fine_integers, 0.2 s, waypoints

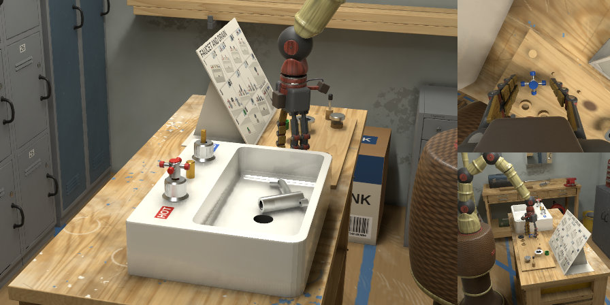R 477 166 906, 0 0 -100, 87 -49 0, 76. Base. Camera -469 1630 1606, 57 -73 -37, -79 -62 2
47734,16563,90614,-27048,-15926,-45,7585,0,0,0

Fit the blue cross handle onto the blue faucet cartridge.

47802,16562,90670,-27116,-15900,45,4790,-41,86,0
